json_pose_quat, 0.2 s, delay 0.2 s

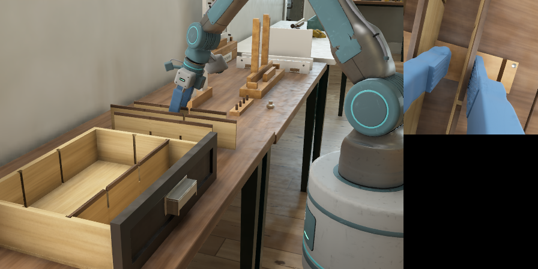R 552 -326 880, 32 -7 -94, -24 -97 -1, 26. Base. Camera 278 1040 1328, 14 -93 -35, -99 -15 0
{"arm": {"position": [0.552, -0.326, 0.880], "rotation": [0.017, 0.979, -0.119, 0.165], "gripper": 0.026}, "base": [0.000, 0.000, 0.000]}

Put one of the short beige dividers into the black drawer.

{"arm": {"rotation": [0.016, 0.979, -0.119, 0.165], "gripper": 0.000}}
